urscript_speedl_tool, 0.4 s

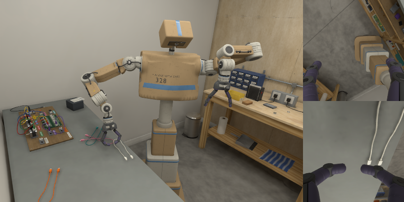R -198 735 1021, 21 93 -29, 86 -3 51, 25, tips 0 -22 130, 0 21 131. L 421 435 1059, 0 100 0, -100 0 -3, 126, tips 0 75 146, 0 -74 147. Base. Camera 814, 2 38 92, 100 -6 0

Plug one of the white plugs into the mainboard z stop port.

speedl(in_tool([-0.106, 0.121, 0.120, -0.17, 0.23, 0.07]), a=5) # right
rq_move(203) # right
set_thumb([0.000, 0.000, 0.000]) # right
set_index([0.000, 0.000, 0.000]) # right
speedl(in_tool([0.001, -0.003, 0.001, 0.00, 0.00, 0.00]), a=5) # left
rq_move(0) # left
set_thumb([0.000, 0.000, 0.000]) # left
set_index([0.000, 0.000, 0.000]) # left
set_base([0.000, 0.000, 0.000])
